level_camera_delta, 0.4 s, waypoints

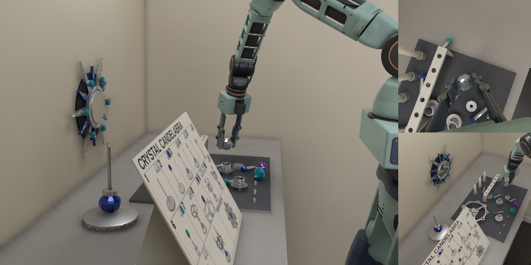R 106 388 1512, -12 96 24, 89 0 45, 40. Base. Camera 1268, 1 23 97, 100 -2 0

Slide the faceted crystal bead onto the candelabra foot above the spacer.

R490472378488479488495 B500500500
